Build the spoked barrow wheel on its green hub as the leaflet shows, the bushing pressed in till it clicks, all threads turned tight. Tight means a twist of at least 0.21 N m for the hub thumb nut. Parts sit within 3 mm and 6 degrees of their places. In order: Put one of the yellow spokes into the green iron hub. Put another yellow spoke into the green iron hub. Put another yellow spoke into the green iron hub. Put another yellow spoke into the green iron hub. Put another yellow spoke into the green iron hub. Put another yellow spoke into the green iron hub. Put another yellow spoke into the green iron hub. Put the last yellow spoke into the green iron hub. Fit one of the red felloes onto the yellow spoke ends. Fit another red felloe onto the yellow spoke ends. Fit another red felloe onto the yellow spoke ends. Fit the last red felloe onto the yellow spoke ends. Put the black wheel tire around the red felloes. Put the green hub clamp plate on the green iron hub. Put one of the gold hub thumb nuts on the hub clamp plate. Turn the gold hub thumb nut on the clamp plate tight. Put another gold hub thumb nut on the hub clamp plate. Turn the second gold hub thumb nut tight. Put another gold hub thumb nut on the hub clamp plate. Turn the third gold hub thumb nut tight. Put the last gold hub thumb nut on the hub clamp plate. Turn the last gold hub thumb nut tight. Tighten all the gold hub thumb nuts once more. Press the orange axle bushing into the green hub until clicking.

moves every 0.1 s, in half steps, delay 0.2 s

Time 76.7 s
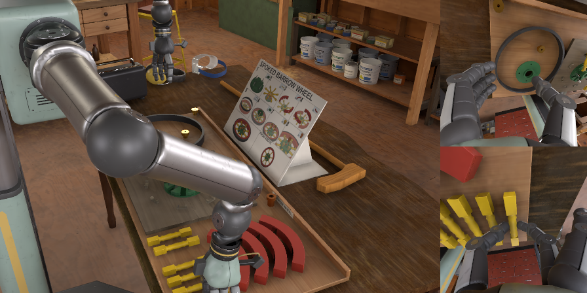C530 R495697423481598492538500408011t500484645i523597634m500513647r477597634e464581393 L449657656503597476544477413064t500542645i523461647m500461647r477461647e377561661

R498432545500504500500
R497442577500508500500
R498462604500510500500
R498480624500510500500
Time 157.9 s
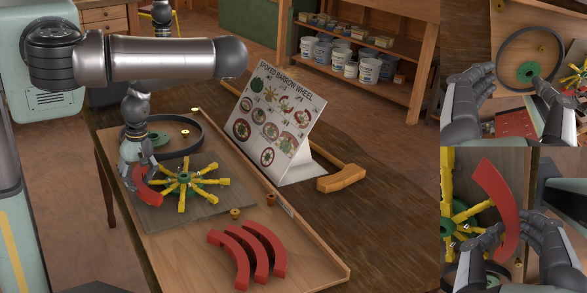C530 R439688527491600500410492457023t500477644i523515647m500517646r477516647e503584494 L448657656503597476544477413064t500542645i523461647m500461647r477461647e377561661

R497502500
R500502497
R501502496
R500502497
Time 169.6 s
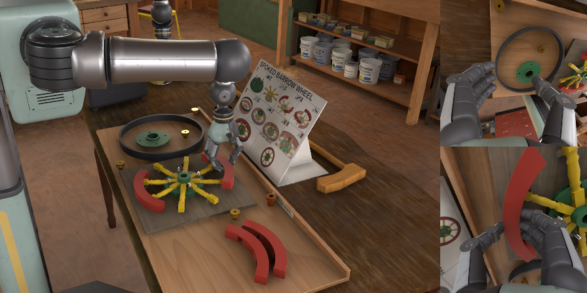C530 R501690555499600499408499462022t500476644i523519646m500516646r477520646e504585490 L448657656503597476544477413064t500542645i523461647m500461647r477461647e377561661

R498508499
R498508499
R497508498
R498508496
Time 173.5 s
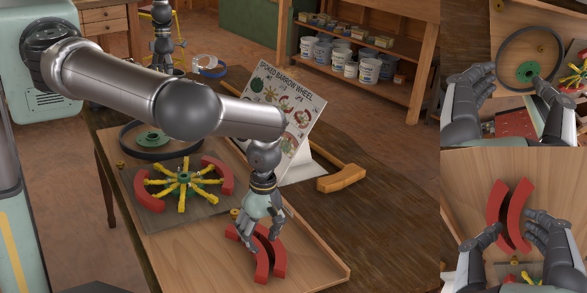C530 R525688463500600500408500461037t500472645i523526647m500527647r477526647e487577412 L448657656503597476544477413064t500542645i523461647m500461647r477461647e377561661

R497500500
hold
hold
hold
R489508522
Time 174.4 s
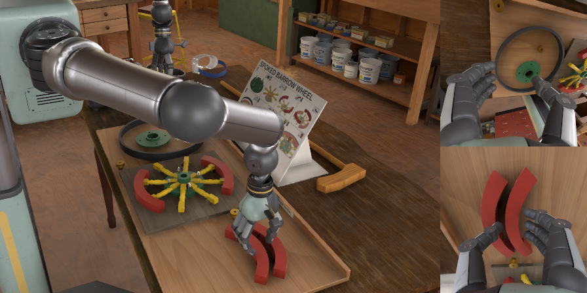C530 R522692469500600500408500461037t500472645i523526647m500527647r477526647e490579416 L449657656503597476544477413064t500542645i523461647m500461647r477461647e377561661

R496526502
R500516497
hold
hold
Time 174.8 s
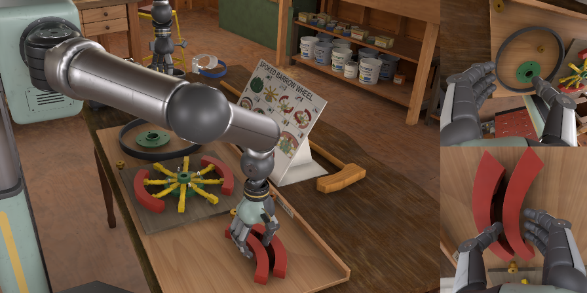C530 R521698470500600500408500461037t500472645i523526647m500527647r477526647e492582419 L448657656503597476544477413064t500542645i523461647m500461647r477461647e377561661

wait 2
Rt500503500i500498500m500498500r500498500
Rt500506500i500494500m500495500r500495500
hold
Rt500501500i500494500m500495500r500495500
Ri500499500m500495500r500495500
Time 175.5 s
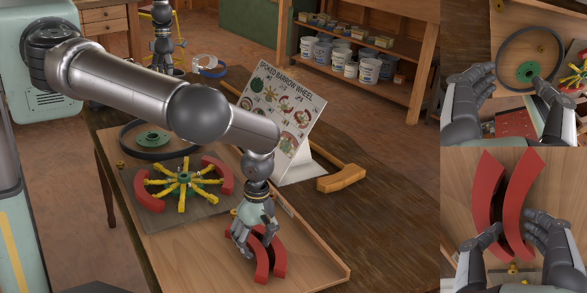C530 R521698470500600500408500461032t500474645i523523647m500524647r477524647e492582418 L448657656503597476544477413064t500542645i523461647m500461647r477461647e377561661

Rm500495500r500499500
Rm500495500
Rm500495500
Rm500495500r500501500
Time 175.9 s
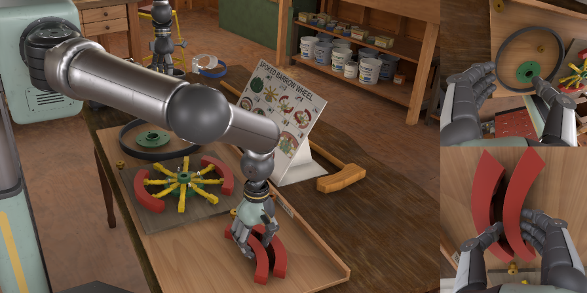C530 R521698470500600500408500461027t500474646i523522647m500518647r477521647e492582418 L448657656503597476544477413064t500542645i523461647m500461647r477461647e377561661

Rt500508498i500496499m500497499r500496499
Rt500518494i500491497m500493497r500491497
Rt500527489i500486495m500488495r500486495
R498496499t500527488i500486495m500486494r500486495
R498482499t500527488i500486495r500486495
R497464500500502500500
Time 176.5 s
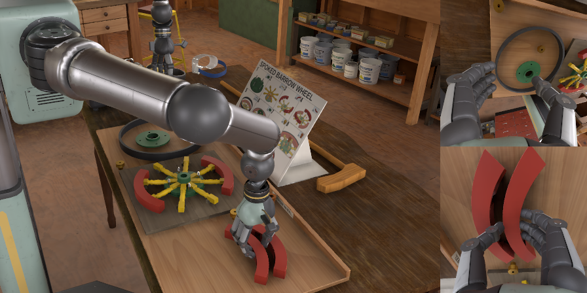C530 R521698470500600500408500461023t500476645i523520646m500516647r477520646e492582418 L448657656503597476544477413064t500542645i523461647m500461647r477461647e377561661

R490440507500508500500t500526489e496474492
R481424516500520500500m500486494e496470492
R467430533500538500500e501476498
R454448548501554498500e509488511
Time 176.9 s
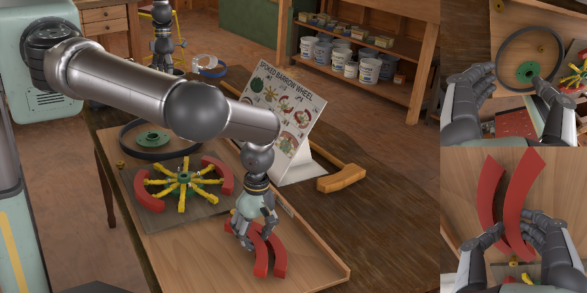C530 R520688472500600500406500465022t500477645i523520646m500516647r477520646e490577416 L449657656503597476544477413064t500542645i523461647m500461647r477461647e377561661

R443470563501570498500e522498528
R435490571502580501500e532504545
R431500573502584501500e537508555
R431500573501584498500e538508561
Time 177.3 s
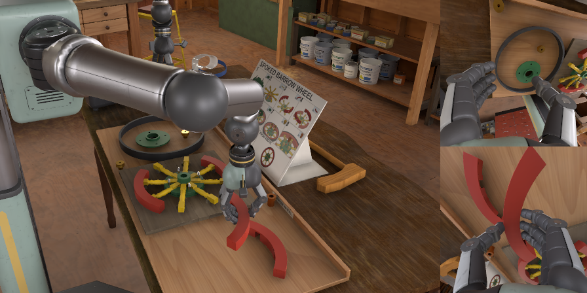C530 R509679483500600500400500509022t500477645i523520646m500516646r477520646e493576421 L448657656503597476544477413064t500542645i523461647m500461647r477461647e377561661

R430498575501586498500
R432500572503582500500e537502580
R439510565503574500500e534498580
R449518555503564500500e525510572
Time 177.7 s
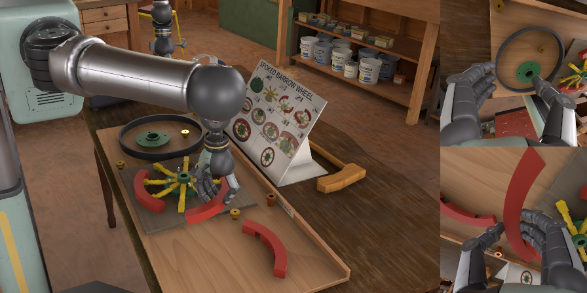C530 R494679500500600499425501566022t500477645i523520646m500516646r477520646e501577437 L448657656503597476544477413064t500542645i523461647m500461647r477461647e377561661

R463526538502548501500e515522555
R478526521502528501500
R490520507503514500500
R496512499
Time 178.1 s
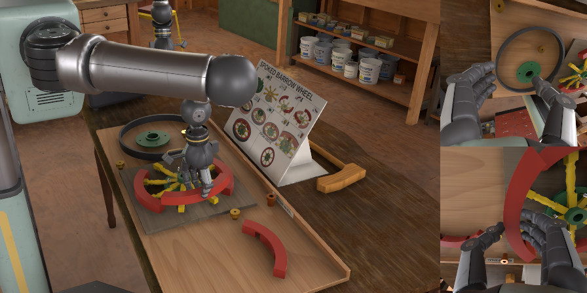C530 R484684511500600499458501591022t500477645i523520646m500516646r477520646e505581449 L448657656503597476544477413064t500542645i523461647m500461647r477461647e377561661

R498506496
R500502497
R501500498
R500500500
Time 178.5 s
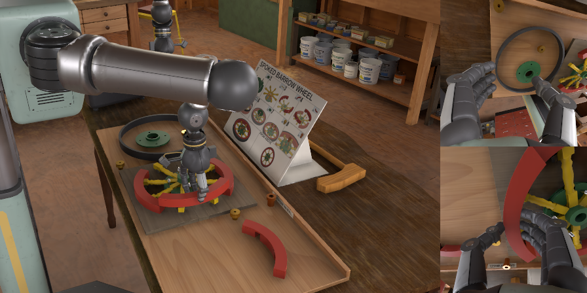C530 R483686511500600500462500592022t500477645i523520646m500516646r477520646e505582449 L448657656503597476544477413064t500542645i523461647m500461647r477461647e377561661

hold
hold
hold
R501500496
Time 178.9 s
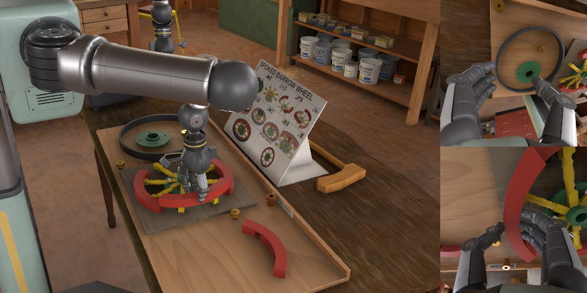C530 R483687512500600500461500592022t500477645i523520646m500516646r477520646e505582449 L448657656503597476544477413064t500542645i523461647m500461647r477461647e377561661

R503504492500500503500
R503506492501500506500
R501506496
R498506499
R499506502
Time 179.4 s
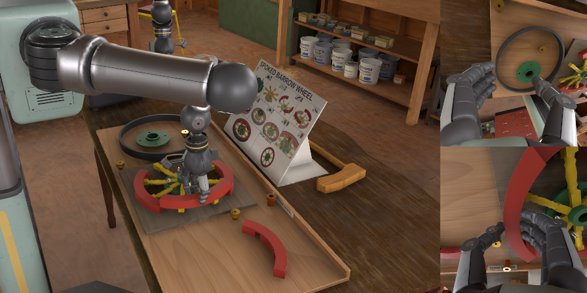C530 R484688511498600500461499592022t500477645i523520646m500516646r477520646e504583448 L448657656503597476544477413064t500542645i523461647m500461647r477461647e377561661

R497504500
R496502499
hold
R501500498
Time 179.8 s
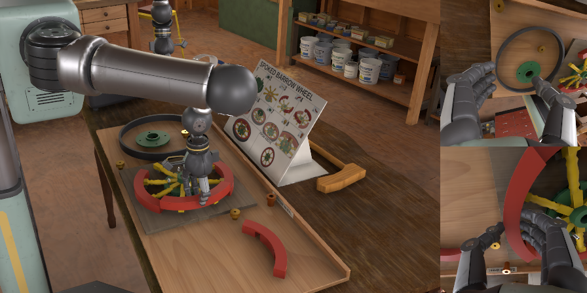C530 R484689511498600500461499592022t500477645i523520646m500516646r477520646e505584448 L448657656503597476544477413064t500542645i523461647m500461647r477461647e377561661

hold
R498500499
R496502499
R496506499
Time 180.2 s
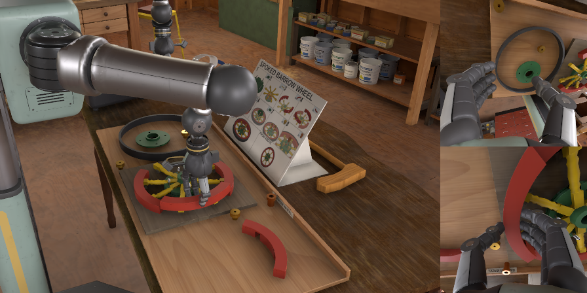C530 R484690511498600500461499592022t500477645i523520646m500516646r477520646e505584448 L448657656503597476544477413064t500542645i523461647m500461647r477461647e377561661

R498508499
R500508497
R500508497
R498510499
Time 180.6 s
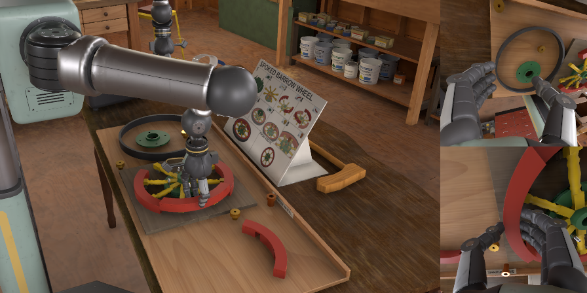C530 R484691511498600501461499592022t500477645i523520646m500516646r477520646e505585449 L448657656503597476544477413064t500542645i523461647m500461647r477461647e377561661

R498510499
R498508499
R497508500
hold
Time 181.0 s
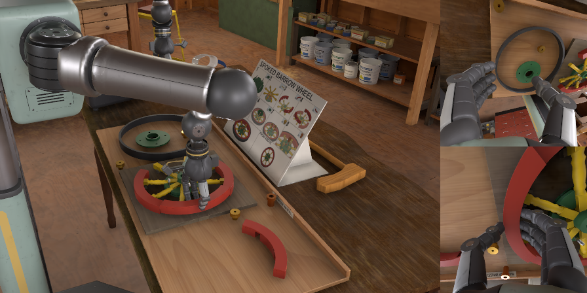C530 R484694511498600500461499592022t500477645i523520646m500516646r477520646e504587449 L448657656503597476544477413064t500542645i523461647m500461647r477461647e377561661

R497502500
R496500499
hold
hold
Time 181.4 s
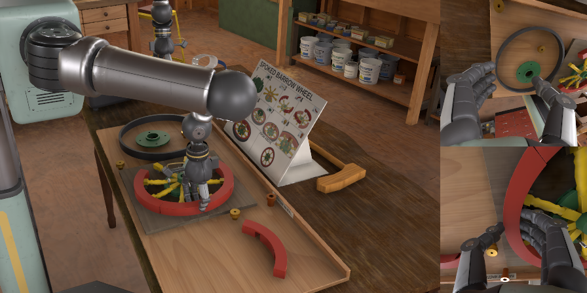C530 R484695512498600500462499592022t500476645i523520646m500516646r477520646e505587450 L449657656503597476544477413064t500542645i523461647m500461647r477461647e377561661

R496498499t500521492i500488496m500488495r500488496
Rt500508498i500496499m500495499r500495499
R496494499t500499500i500501500m500501500r500501500
R497492498
R497486498i500501500m500501500r500501500
R498480499t500500499i500501500m500501500r500501500
R498474499t500498500i500502500m500503500r500503500
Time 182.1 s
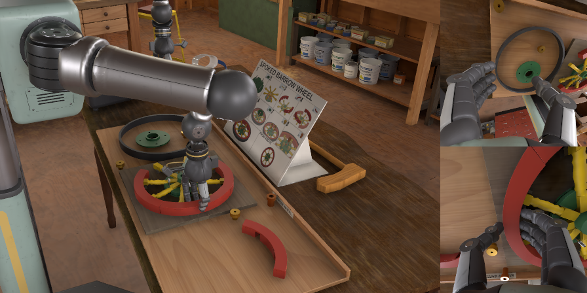C530 R483693512498600500461499592026t500474645i523522647m500518647r477521646e505587449 L448657656503597476544477413064t500542645i523461647m500461647r477461647e377561661

R502470497t500497500i500504500m500504500r500504500
R509474491500492500500m500507500r500504500e500476493
R518478481500484500500t500499500i500503500m500506500
R534480465500468500500m500505500
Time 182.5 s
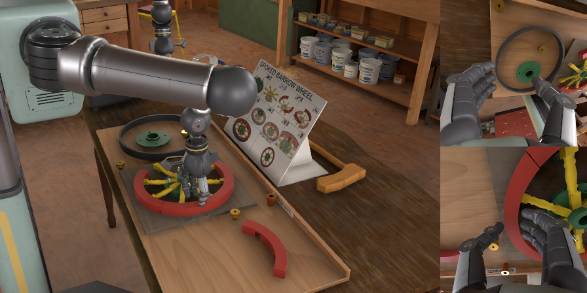C530 R484688512498600501461498592031t500472645i523524647m500521647r477524646e505583448 L448657656503597476544477413064t500542645i523461647m500461647r477461647e377561661

R552480451498454499500r500501500
R566488439498442499500
R574496430500434500500
R578498428500430500500
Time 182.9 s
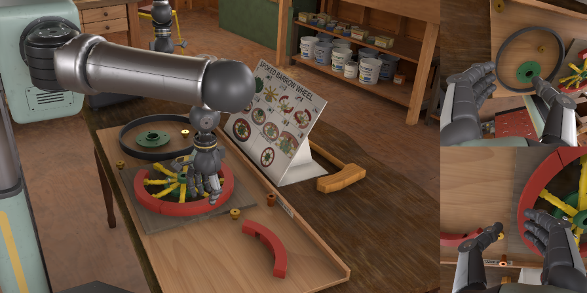C530 R493684504498600500437499578037t500472645i523526647m500526647r477526647e502578437 L448657656503597476544477413064t500542645i523461647m500461647r477461647e377561661

R577498430498428499500e478484455
R580498429498428499500e481484464
R577498432498430499500e483486468
R577498430498430499500e488488482
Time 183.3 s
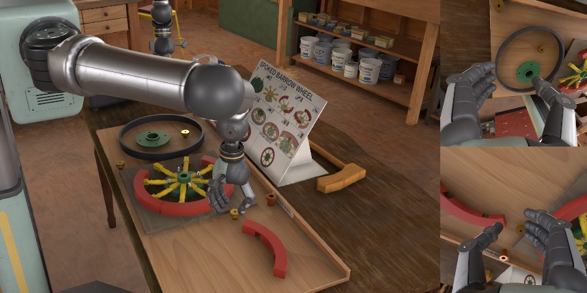C530 R513684487499600500404499529037t500472645i523526647m500526647r477526647e496575425 L448657656503597476544477413064t500542645i523461647m500461647r477461647e377562661

R576500431498430499500e490496483
R567508440500438500500e494512491
R556516449500448500500
R537518465498464499500
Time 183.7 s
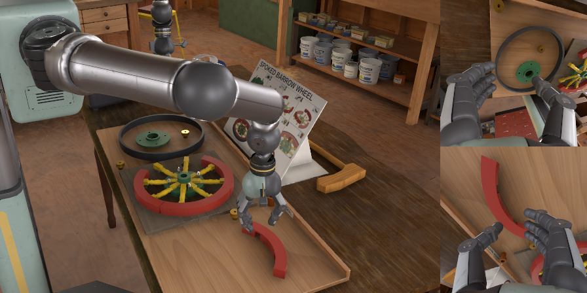C530 R528684474499600500401500484037t500472645i523526647m500526647r477526647e493574421 L448657656503597476544477413064t500542645i523461647m500461647r477461647e377561661

R521520481498478499500
R509514491498490499500
R500506497
hold
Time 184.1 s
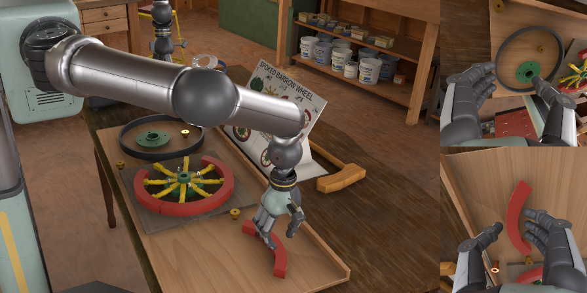C530 R536689467499600500408499461037t500472645i523526647m500526647r477526647e494576422 L449657656503597476544477413064t500542645i523461647m500461647r477461647e377561661

hold
hold
R491506523501498498500
R482516543
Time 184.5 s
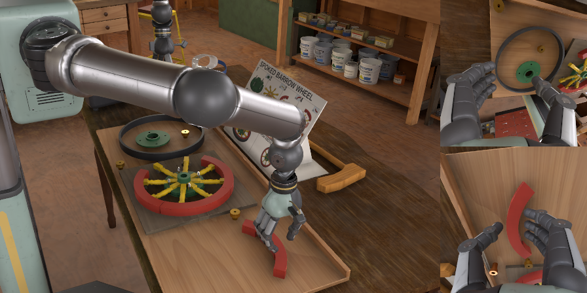C530 R536689467500600499408500461037t500472645i523526647m500526647r477526647e494576422 L448657656503597476544477413064t500542645i523461647m500461647r477461647e377561661

R481522541
R488524528
R494526515
R498526503
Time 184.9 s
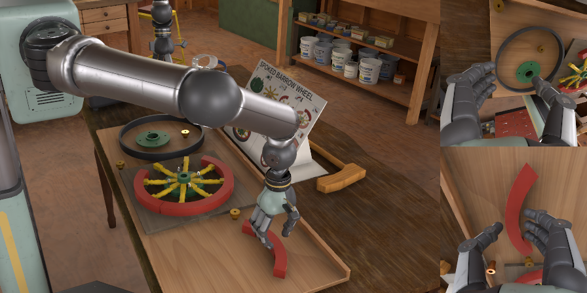C530 R533693474500600500408500460037t500472645i523526647m500526647r477526647e497578426 L448657656503597476544477413064t500542645i523461647m500461647r477461647e377561661

R498516499
hold
R498498499
hold
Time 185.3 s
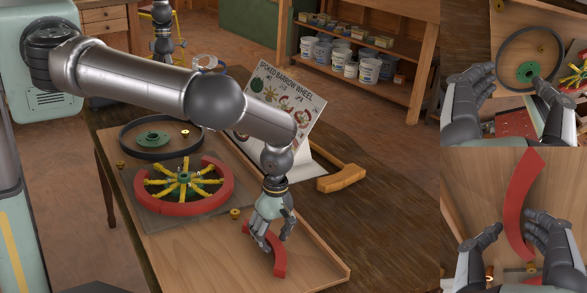C530 R533698476500600500408500460037t500472645i523526647m500526647r477526647e497580428 L448657656503597476544477413064t500542645i523461647m500461647r477461647e377561661

Rt500501500i500498500m500498500r500498500
Rt500505500i500495500m500495500r500495500
hold
Rt500505500i500495500m500495500r500495500
R498498499502500501500t500499500i500495500m500495500r500495500
Ri500499500m500495500r500499500
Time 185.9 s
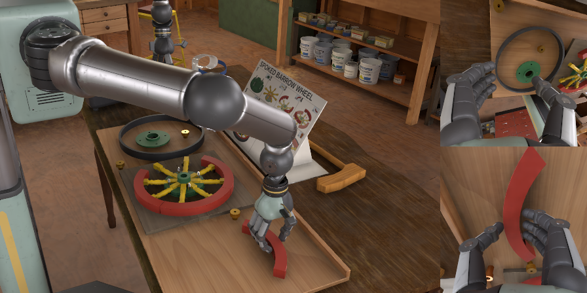C530 R533698476500600500408500460030t500475645i523523647m500522647r477522647e497580428 L448657656503597476544477413064t500542645i523461647m500461647r477461647e377561661

Rm500495500
Ri500501500m500495500r500501500
Rm500495500
Rt500505499i500497499m500498499r500497499
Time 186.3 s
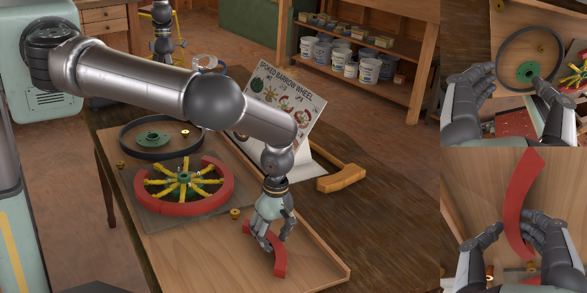C530 R533698475500600500408500461027t500473645i523521647m500517647r477521647e497580428 L448657656503597476544477413064t500542645i523461647m500461647r477461647e377561661

Rt500516495i500491497m500493497r500492497
Rt500525491i500487496m500489495r500487496
R498496499t500526489i500487496m500487495r500487496
R498484499i500486496m500486495r500486496
R497466500t500525489
